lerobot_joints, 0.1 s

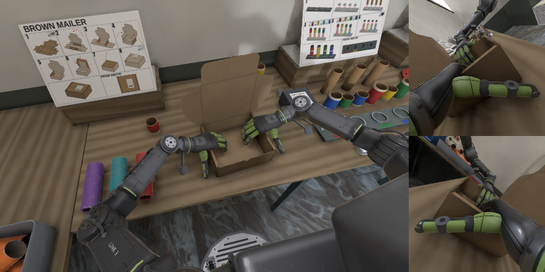R joints 53 39 -63 75 125 -65 -83, 478 -97 28, -4 44 -90, -8 89 44, 80, tips 107 -15 71, 21 80 125, 4 81 125, -13 81 122, -28 82 109. L joints 47 41 -62 88 115 -47 -70, 469 55 11, 7 -44 -90, -8 89 -44, 81, tips 107 15 70, 21 -80 125, 4 -80 125, -12 -81 122, -28 -83 109. Torso joints 381. Base. Camera 82 173 686, 58 -10 -81, -21 -98 -3
{"right_j1.pos": 53.1, "right_j2.pos": 39.4, "right_j3.pos": -62.7, "right_j4.pos": 75.5, "right_j5.pos": 125.4, "right_j6.pos": -65.4, "right_j7.pos": -82.8, "right_grip.pos": 83, "right_thumb_x.pos": 107.0, "right_thumb_y.pos": -14.6, "right_thumb_z.pos": 71.0, "right_index_x.pos": 21.0, "right_index_y.pos": 80.2, "right_index_z.pos": 125.5, "right_middle_x.pos": 4.1, "right_middle_y.pos": 80.6, "right_middle_z.pos": 125.3, "right_ring_x.pos": -12.7, "right_ring_y.pos": 80.9, "right_ring_z.pos": 121.9, "right_little_x.pos": -27.6, "right_little_y.pos": 82.5, "right_little_z.pos": 109.2, "left_j1.pos": 46.7, "left_j2.pos": 40.6, "left_j3.pos": -62.2, "left_j4.pos": 87.9, "left_j5.pos": 115.2, "left_j6.pos": -46.6, "left_j7.pos": -70.4, "left_grip.pos": 84, "left_thumb_x.pos": 107.0, "left_thumb_y.pos": 15.5, "left_thumb_z.pos": 70.1, "left_index_x.pos": 20.9, "left_index_y.pos": -80.2, "left_index_z.pos": 125.3, "left_middle_x.pos": 3.9, "left_middle_y.pos": -80.0, "left_middle_z.pos": 125.2, "left_ring_x.pos": -12.5, "left_ring_y.pos": -81.0, "left_ring_z.pos": 121.8, "left_little_x.pos": -28.1, "left_little_y.pos": -83.2, "left_little_z.pos": 109.3, "t1.pos": 380.8, "forward.pos": 0.0, "left.pos": 0.0, "turn_left.pos": 0.0}

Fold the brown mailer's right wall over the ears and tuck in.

{"right_j1.pos": 53.1, "right_j2.pos": 39.1, "right_j3.pos": -62.6, "right_j4.pos": 75.0, "right_j5.pos": 125.7, "right_j6.pos": -65.7, "right_j7.pos": -82.9, "right_grip.pos": 83, "right_thumb_x.pos": 106.6, "right_thumb_y.pos": -16.1, "right_thumb_z.pos": 69.4, "right_index_x.pos": 21.1, "right_index_y.pos": 80.1, "right_index_z.pos": 125.5, "right_middle_x.pos": 4.1, "right_middle_y.pos": 80.6, "right_middle_z.pos": 125.3, "right_ring_x.pos": -12.7, "right_ring_y.pos": 81.0, "right_ring_z.pos": 121.8, "right_little_x.pos": -27.6, "right_little_y.pos": 82.7, "right_little_z.pos": 109.1, "left_j1.pos": 44.9, "left_j2.pos": 39.8, "left_j3.pos": -61.6, "left_j4.pos": 85.9, "left_j5.pos": 116.8, "left_j6.pos": -47.2, "left_j7.pos": -72.7, "left_grip.pos": 84, "left_thumb_x.pos": 107.1, "left_thumb_y.pos": 15.4, "left_thumb_z.pos": 70.4, "left_index_x.pos": 20.6, "left_index_y.pos": -79.3, "left_index_z.pos": 124.7, "left_middle_x.pos": 3.9, "left_middle_y.pos": -80.0, "left_middle_z.pos": 124.8, "left_ring_x.pos": -12.5, "left_ring_y.pos": -81.2, "left_ring_z.pos": 121.8, "left_little_x.pos": -27.5, "left_little_y.pos": -83.3, "left_little_z.pos": 109.3, "t1.pos": 380.4, "forward.pos": 0.0, "left.pos": -0.1, "turn_left.pos": 0.0}
